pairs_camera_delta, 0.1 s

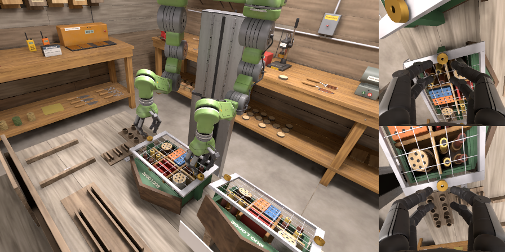R -196 21 1011, -7 82 57, -82 28 -50, 34, tips 18 -25 146, 18 25 147, -18 25 146, -18 -25 146. L 40 160 838, -7 82 57, -87 23 -44, 35, tips 18 25 147, 18 -25 146, -18 -25 147, -18 25 146. Base. Camera 1581, 7 -82 -57

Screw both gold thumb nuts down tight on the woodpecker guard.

R: position x=+12 y=-37 z=-16 rotation rx=+1.1 ry=-10.3 rz=-7.3 grip=+18 thumb thumb_x=+0 thumb_y=-10 thumb_z=+0 index index_x=+0 index_y=+11 index_z=+0 middle middle_x=+0 middle_y=+11 middle_z=+0 ring ring_x=+0 ring_y=-11 ring_z=+0 | L: position x=+12 y=-37 z=-15 rotation rx=+1.2 ry=-10.2 rz=-7.5 grip=+17 thumb thumb_x=+0 thumb_y=+10 thumb_z=+0 index index_x=+0 index_y=-10 index_z=+0 middle middle_x=+0 middle_y=-11 middle_z=+0 ring ring_x=+0 ring_y=+11 ring_z=+0 | base forward=+0 left=+0 turn_left=+0.0
